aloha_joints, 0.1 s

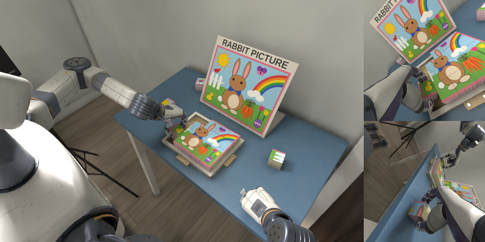R joints 96 91 -118 124 102 -28 -80, 439 -309 889, 53 -4 -85, 7 100 0, 54, tips 15 12 125, 24 81 125, 6 81 125, -10 40 66, -21 39 60. L joints 79 39 -92 125 41 -86 87, 488 90 911, 1 0 -100, -100 1 -1, 53, tips 15 -13 124, 24 -81 125, 6 -81 126, -10 -40 66, -21 -39 59. Torso joints 674. Base. Camera 127 -376 1588, 44 52 -73, 69 -72 -10
[1.376, 0.682, -1.598, 2.178, 0.708, -1.494, 1.525, 0.56, 0.015, -0.013, 0.124, 0.024, -0.081, 0.125, 0.006, -0.081, 0.126, -0.010, -0.040, 0.066, -0.021, -0.039, 0.059, 1.670, 1.584, -2.056, 2.163, 1.785, -0.490, -1.389, 0.56, 0.015, 0.012, 0.125, 0.024, 0.081, 0.125, 0.006, 0.081, 0.125, -0.010, 0.040, 0.066, -0.021, 0.039, 0.060, 0.674, 0.000, 0.000, 0.000]

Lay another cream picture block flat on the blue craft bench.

[1.362, 0.681, -1.606, 2.173, 0.689, -1.486, 1.529, 0.56, 0.015, -0.013, 0.124, 0.024, -0.081, 0.125, 0.006, -0.081, 0.126, -0.010, -0.040, 0.066, -0.021, -0.039, 0.059, 1.669, 1.585, -2.057, 2.163, 1.784, -0.490, -1.389, 0.56, 0.015, 0.012, 0.125, 0.024, 0.081, 0.125, 0.007, 0.081, 0.125, -0.010, 0.040, 0.066, -0.021, 0.039, 0.060, 0.674, 0.000, 0.000, 0.000]
